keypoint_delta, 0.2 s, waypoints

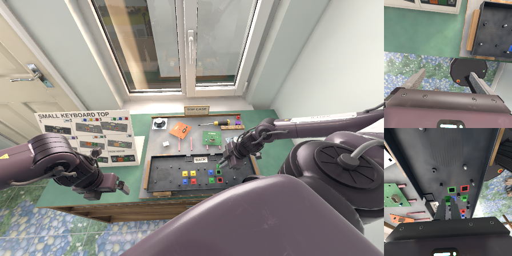R 142 645 297, -40 92 -1, 1 0 -100, 11. L -296 558 148, 0 100 0, 100 0 5, 110. Base. Head -33 51. Camera 732, 0 78 63, 100 0 0

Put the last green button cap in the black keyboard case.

R504510490498500491500500500 L499500499502500501502501504 B500501499
